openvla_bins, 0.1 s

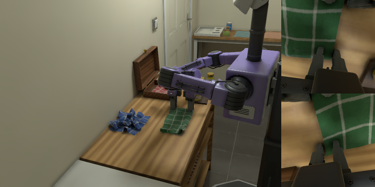R 201 78 1664, 5 91 41, -38 40 -84, 21. L 297 90 1626, 3 91 42, 38 -40 83, 22. Base. Camera 1642, -7 -89 -45

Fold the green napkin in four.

128 128 128 128 128 128 59 128 128 128 128 128 128 59 128 128 128
